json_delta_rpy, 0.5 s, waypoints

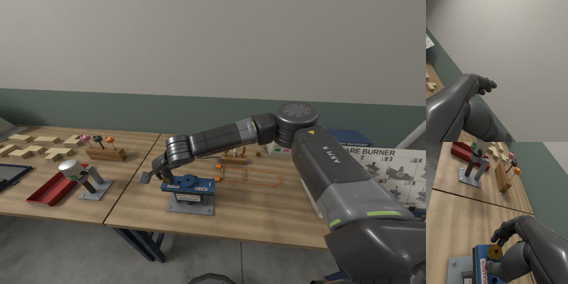R 452 63 976, 0 -1 -100, 79 61 0, 33, tips 15 23 125, 24 71 126, 7 70 125, -10 41 58, -22 42 53. L 333 185 1447, 70 -70 -8, -70 -68 -19, 96, tips 15 12 123, 21 -106 124, 4 -106 125, -13 -107 122, -28 -104 102. Base. Head -15 38. Camera 83 -21 1429, 75 -21 -63, -26 -97 1

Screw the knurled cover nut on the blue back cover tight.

{"right": {"position": {"x": 1.2, "y": 0.3, "z": 0.3}, "rotation": {"roll": 0.5, "pitch": 0.4, "yaw": 41.3}, "grip": 0.35, "thumb": {"thumb_x": 0.1, "thumb_y": -0.8, "thumb_z": 0.0}, "index": {"index_x": 0.0, "index_y": 0.8, "index_z": 0.0}, "middle": {"middle_x": 0.0, "middle_y": 0.5, "middle_z": 0.0}, "ring": {"ring_x": 0.0, "ring_y": -0.4, "ring_z": 5.2}, "little": {"little_x": 0.6, "little_y": -1.9, "little_z": 6.3}}, "left": {"position": {"x": 0.1, "y": 0.6, "z": -0.1}}, "base": {"forward": 0.0, "left": -0.1, "turn_left": 0.0}}
